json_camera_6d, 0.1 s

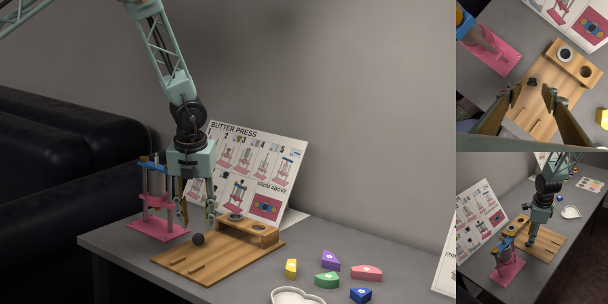R -89 192 1639, 4 88 48, 98 6 -19, 58. Camera 1539, 1 -96 -29
{"arm": {"position": [-0.089, 0.192, 1.639], "rotation": [0.191, -0.475, 0.859, 0.981, 0.057, -0.186], "gripper": 0.058}}

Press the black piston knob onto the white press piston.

{"arm": {"position": [-0.089, 0.193, 1.635], "rotation": [0.192, -0.530, 0.826, 0.981, 0.068, -0.183], "gripper": 0.058}}
